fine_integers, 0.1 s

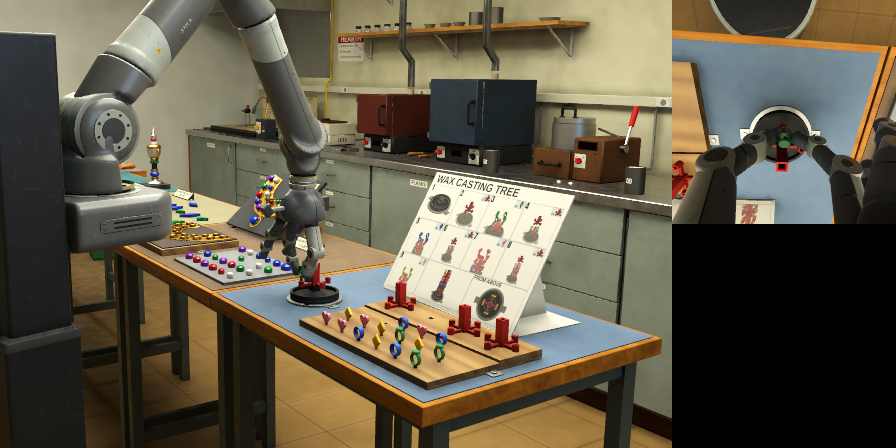R 536 -3 65, 2 4 -100, 21 98 5, 20, tips 0 -23 176, 30 116 164, 0 20 178, -30 116 164. Base. Camera -616 -1223 480, 71 68 -19, 70 -72 1
53606,-263,6452,3231,31058,702,1957,0,-2261,17608,3034,11636,16363,0,2026,17820,-3034,11645,16365,0,0,0

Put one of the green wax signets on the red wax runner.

53573,-352,6042,3224,31049,710,463,0,-2049,17500,3034,11670,16346,0,1630,17690,-3034,11690,16336,0,0,-1
